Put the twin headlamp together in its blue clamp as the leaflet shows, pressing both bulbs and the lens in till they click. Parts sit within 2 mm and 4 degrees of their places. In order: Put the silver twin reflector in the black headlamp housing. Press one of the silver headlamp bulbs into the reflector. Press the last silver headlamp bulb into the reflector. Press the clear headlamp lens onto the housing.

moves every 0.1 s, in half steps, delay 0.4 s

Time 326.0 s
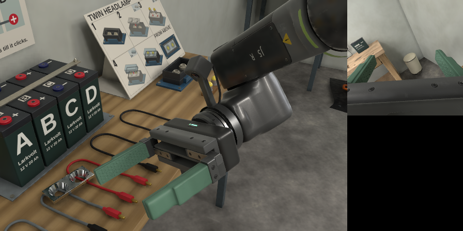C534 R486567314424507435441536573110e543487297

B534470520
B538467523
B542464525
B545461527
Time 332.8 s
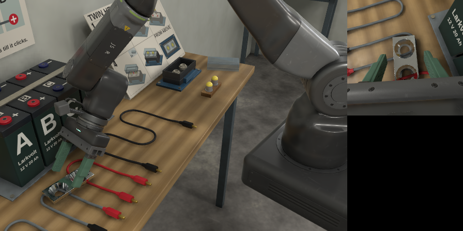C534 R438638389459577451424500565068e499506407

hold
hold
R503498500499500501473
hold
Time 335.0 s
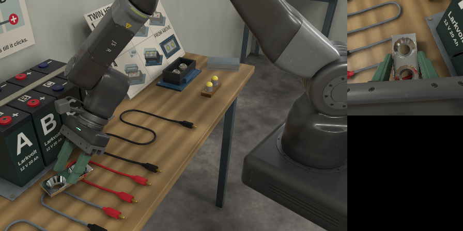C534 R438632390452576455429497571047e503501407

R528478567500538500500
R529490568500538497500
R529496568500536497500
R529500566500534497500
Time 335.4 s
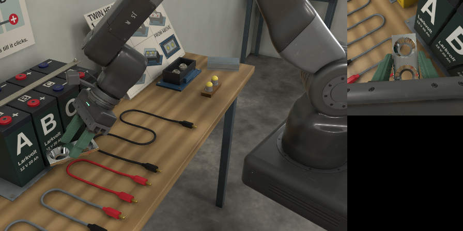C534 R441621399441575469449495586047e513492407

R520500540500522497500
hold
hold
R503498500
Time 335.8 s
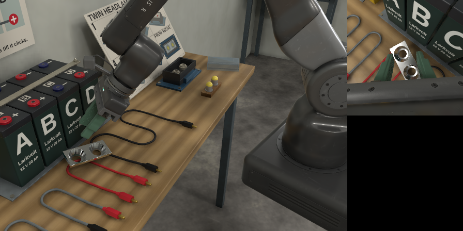C534 R447619415436576488477496597041e521488412

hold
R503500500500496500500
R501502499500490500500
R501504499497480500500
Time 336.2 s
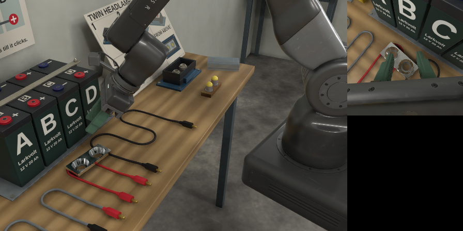C534 R448619417436576490480496598041e521487412

R501506499497472500540
R501506501500468500540
R503508500499466499540
R504508498499466499540
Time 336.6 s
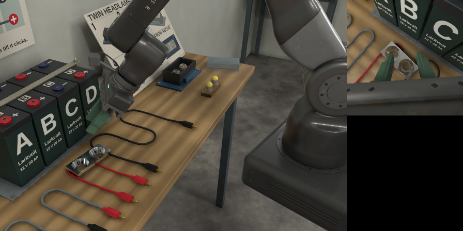C534 R448620416437576485472497596041e520488414

R504508498499466499534
R504506498499468499500
R504506498499468499500
R504506498500466500500
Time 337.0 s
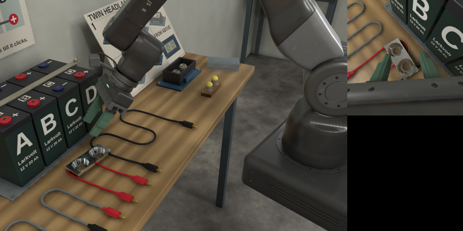C534 R448622417442576471452498588062e518490417

R506508500499466499500
R506506500499472499500
R504506501500478500500
R503502500500486500500
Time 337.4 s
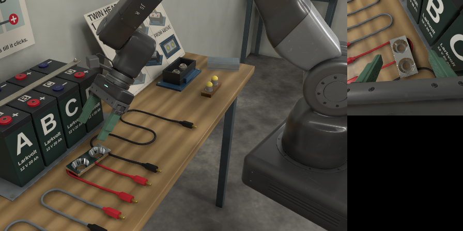C534 R449624416454576455430499571085e514494421

hold
hold
R495516490500500500483
R489536479
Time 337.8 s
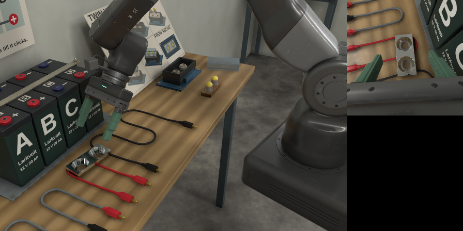C534 R449625416462576448419500558085e511497423

R485550475
R486550476
R489542482
R494530489
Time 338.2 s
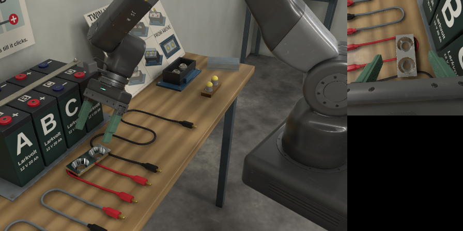C534 R448629414463577447418500558085e508500423

R500520494
R501512496
R501506499
hold
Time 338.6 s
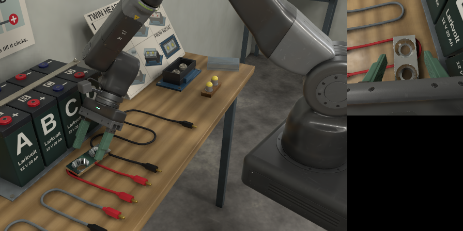C534 R445638410463577447418500558068e502506423

hold
hold
R503498500500500500473
hold
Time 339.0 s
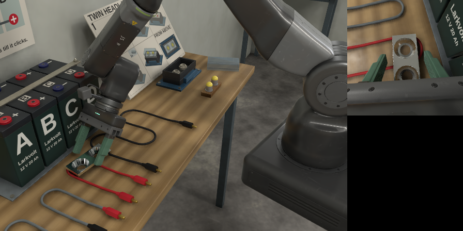C534 R445641410463577447418500558068e500509423

hold
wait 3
R501498501500500500493
R501498501500500500504
hold
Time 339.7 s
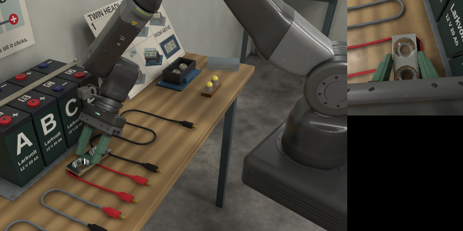C534 R445641410463577447418500558047e500509423

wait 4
R510480493
R515458487501502501500
R512438490502510504500
R507430498503520506500
R506432517503530506500
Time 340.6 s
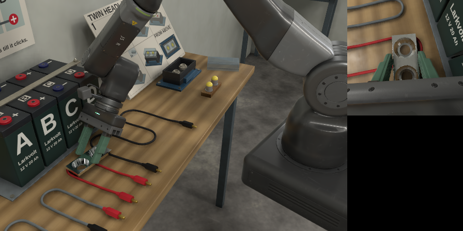C534 R445641410463577447418500558047e500509423

R508442529502536507500
R514460543502538504500
R519476550501538501500
R522488556500536500500
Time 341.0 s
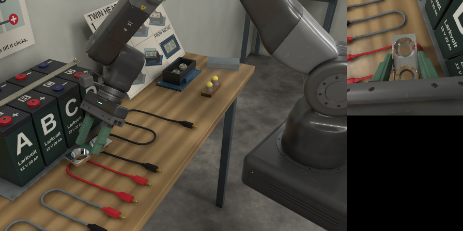C534 R447629408457576452423498564047e508498419

R523494557501536499500
R523498557500538497500
R523500554500538497500
R525500556501538499500
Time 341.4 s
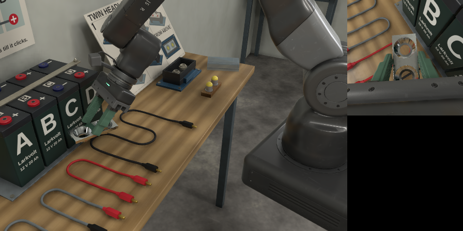C534 R449620417444576467444495583047e519490419

R526498557501538499500
R527500559500538497500
R525500559501538499500
R526500557501538499500
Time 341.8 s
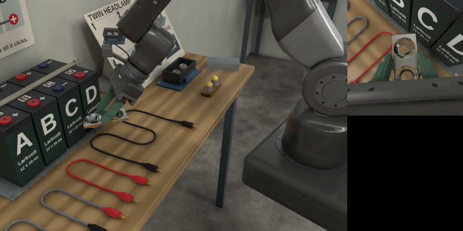C534 R454620429438577483469496595047e523488421

R529498557501538499500
R527498559501538499500
R527500559501538499500
R527500556501538499500
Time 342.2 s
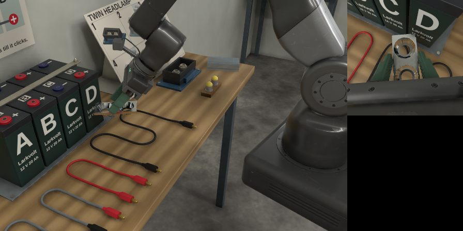C534 R460620443437578504500495600047e527486425

R529498557501538499500
R529498557501538499500
R529500557501538499500
R529500557501538499500
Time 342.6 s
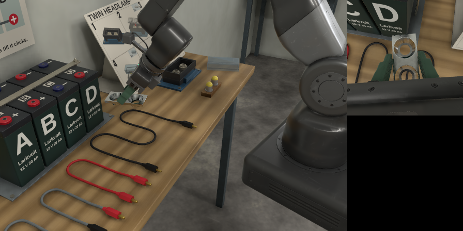C534 R465620454441578519525495597047e529486426

R529498557503538500500
R529498557501538501500
R530498556501538501500
R533498555503538500500
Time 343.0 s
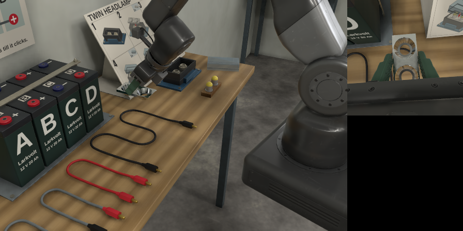C534 R472621468451579537554494584047e531486430

R532498554503538500500
R529498554501538501500
R530498553501538501500
R530498553501538501500
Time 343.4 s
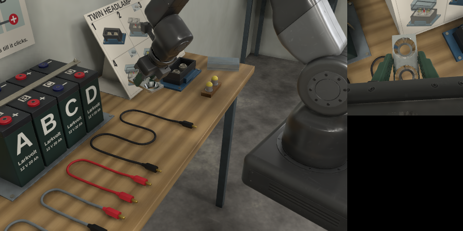C534 R477621479461578549573494568047e531487433

R532498554501538501500
R530498553501538501500
R531498551501538501500
R530500550503538503500
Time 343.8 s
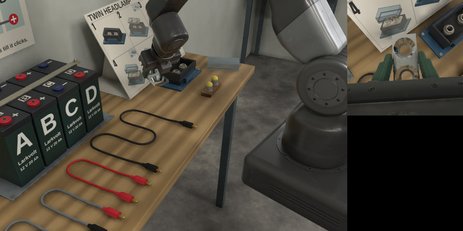C534 R484621491477577559589493544047e531488437

R530500550503538503500
R530500550502538504500
R531500548500538503500
R531500548500536503500
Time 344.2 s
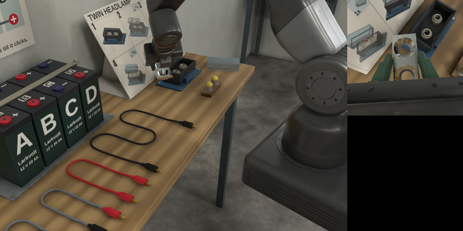C534 R491621504496577564599494513047e530492444

R530502547502536504500
R531504546502538504500
R530502544502538504500
R524502536500530503500
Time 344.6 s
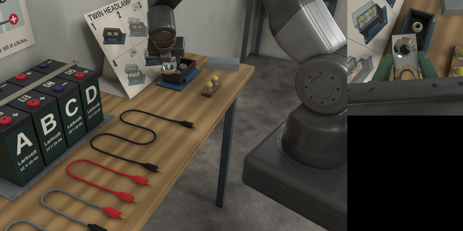C534 R497621514510576564599496488047e530495448

R518500525501520501500
R510500512501510501500
hold
hold
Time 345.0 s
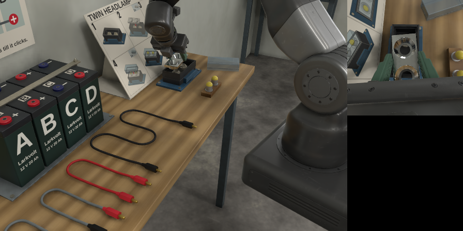C534 R504622525527577558591500458047e531500457

hold
hold
hold
R500498497
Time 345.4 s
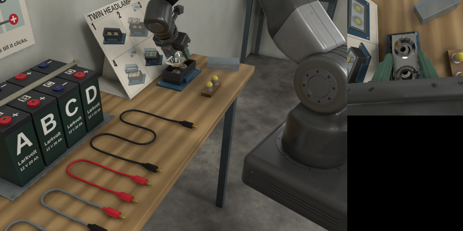C534 R506622528530577557588501453047e531501458

hold
R500498497
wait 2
R500508511500498500500
R501520520500496500500
R502528518500496500500
R502526510
R500518503
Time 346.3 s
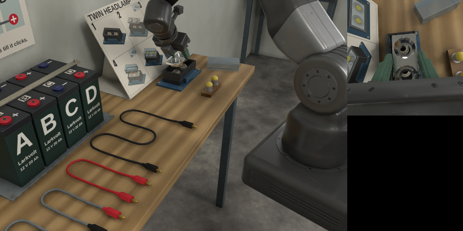C534 R505622528530577557588501453047e531501458

R501512499
R501508499
R501508499
R501506499
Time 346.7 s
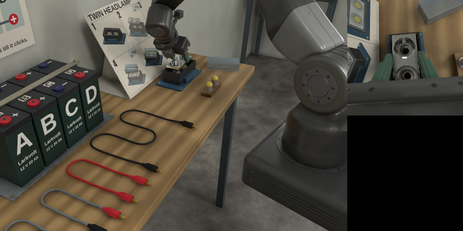C534 R506628532529577557589501455047e529506462

R500504497
hold
hold
hold
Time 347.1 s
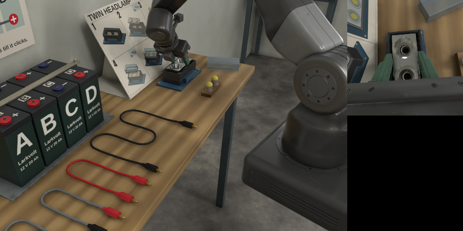C534 R506630532529577557589501455047e529507463

R501498499500500500510
R501498499500500500506
hold
hold
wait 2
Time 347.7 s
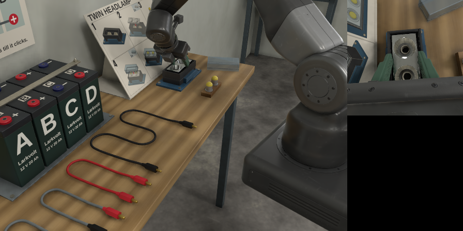C534 R505631532529577557589500455047e528507463

hold
hold
hold
hold
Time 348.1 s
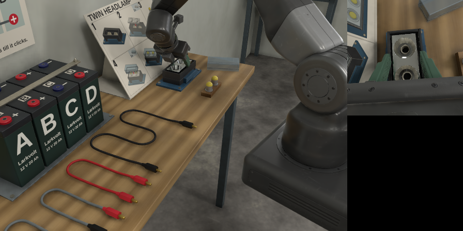C534 R506631532529577557589500455053e528507463

R504480496
R511462491500498500500
R536460476
R561472461500498500495
R576490451500496500500
R580504446497496500500
R580514446
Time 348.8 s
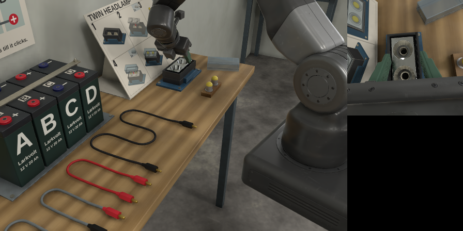C534 R507626530528577558590501455053e530504461

R578514449499498499500
R562514457
R544512470500498500500
R524508484
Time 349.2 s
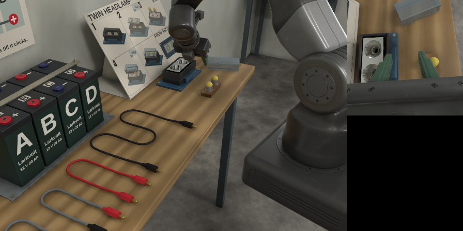C534 R523625520527577558591500458048e538496456

hold
hold
hold
R502510504500500500494
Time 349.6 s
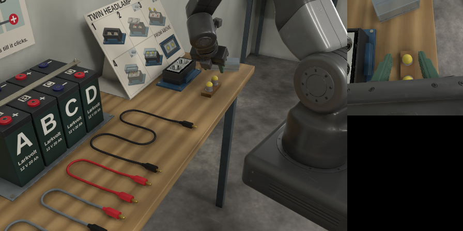C534 R535628512526578558591500459048e541493455

R503522511
R503530511
R502532507
R502528504
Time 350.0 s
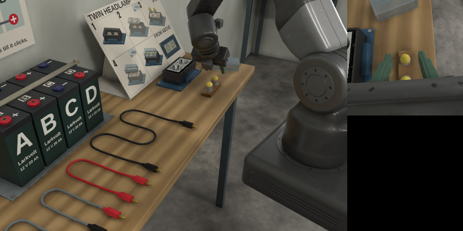C534 R535629512526578558591500459048e541494456

R501520501
R501510499
hold
hold
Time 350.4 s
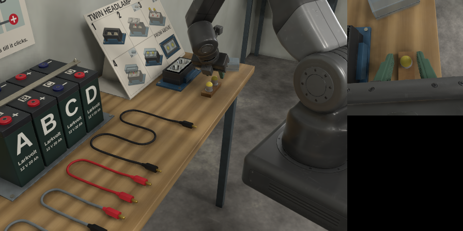C534 R536635514526578557591500459042e539498460

hold
R501498499500500500470
hold
hold
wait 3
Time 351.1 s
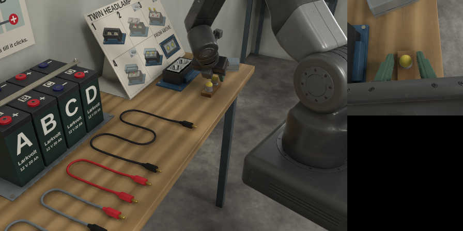C534 R536637514526578557591500459042e538500462

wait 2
R500482497
R499462499
R494444503
R488434510
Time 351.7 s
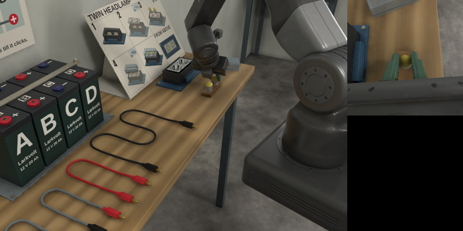C534 R536637514526578557591500459022e538500462

R467438527
R449450543
R435472555
R430492558
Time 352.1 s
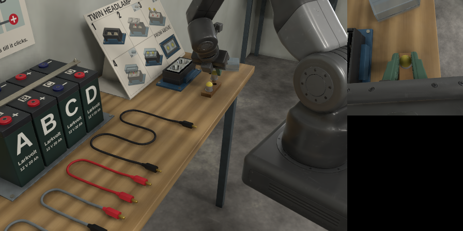C534 R535631514526578558591500459022e541495458

R428504559
R431506556
R445506544
R460508531
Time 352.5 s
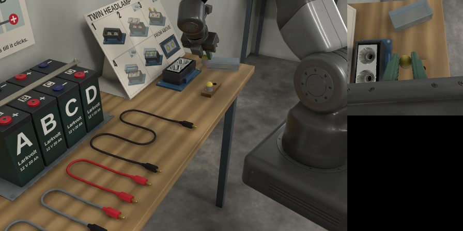C534 R525620523526578557591500459022e543493455

R479504516
hold
hold
hold
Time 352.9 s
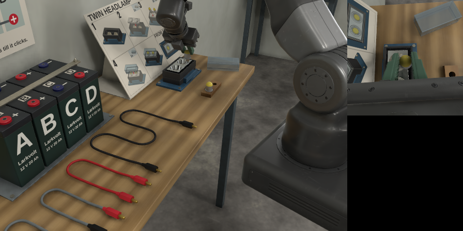C534 R511622535526578557591500459022e536500461

R501510499
R501522499
R501524499
R500518497
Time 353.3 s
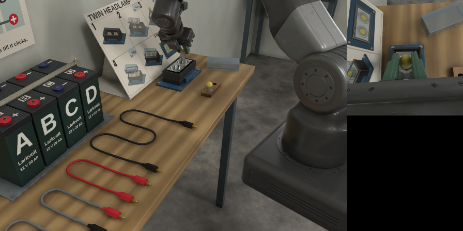C534 R509622538526578558591500459022e535502463

R500516497
R501514499
R501514499
R501516499
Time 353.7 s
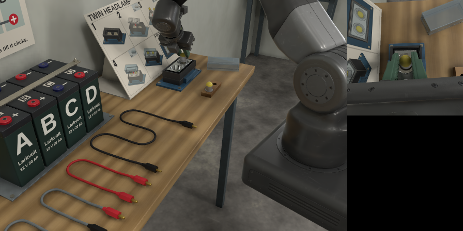C534 R509626538526578558591500459022e534504464

R500518497
R500524497
hold
R501518499
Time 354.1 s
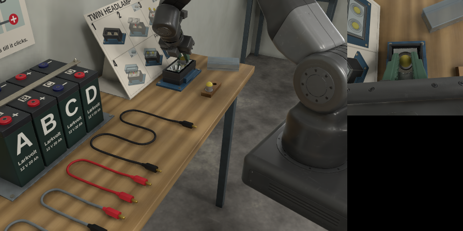C534 R509630538526578558591500459022e532507466

R501506499
R501494499
R501490499
hold
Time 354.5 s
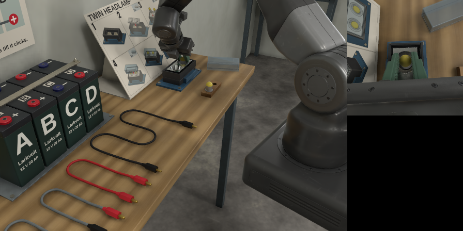C534 R509630538526577559591500459022e531507466

hold
R500494497
R500498497501500499519
hold
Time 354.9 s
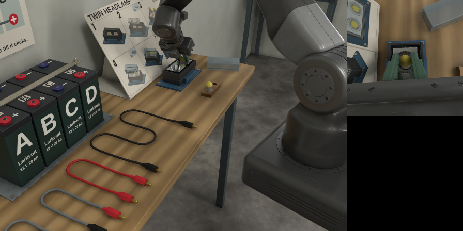C534 R509630538526578557591500459022e532507466

hold
hold
hold
hold
R501500499
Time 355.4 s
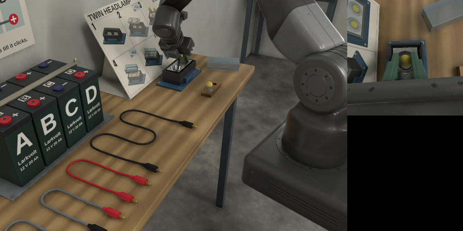C534 R509630538526578558591500459022e532507466

hold
hold
R501478499
R503458494
R515448473
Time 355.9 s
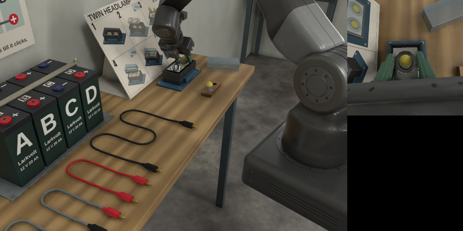C534 R509630538526577558591500459041e532507466

R528452452500496500507
R537476434500494500500
R546506422500496500500
R547522418500496500500
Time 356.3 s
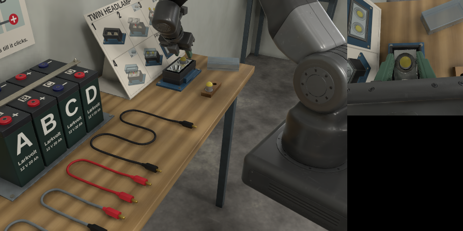C534 R510623535526577558591500459041e535502462

R548522416500496500500
R550520418500496500500
R547520421500496500500
R539518435
